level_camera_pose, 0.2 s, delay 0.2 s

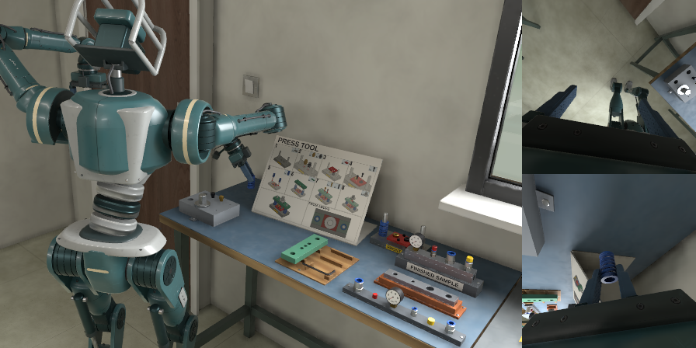R -7 695 1789, 51 86 -6, 10 0 99, 27. L -584 437 1747, 0 100 0, 98 0 -18, 110. Base. Camera 1597, 2 36 93, 100 -5 0
R498674697551586494510500599027 L354609687500600500598500482110 B500500500

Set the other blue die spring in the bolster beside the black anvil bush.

R492672675551586490519500598000
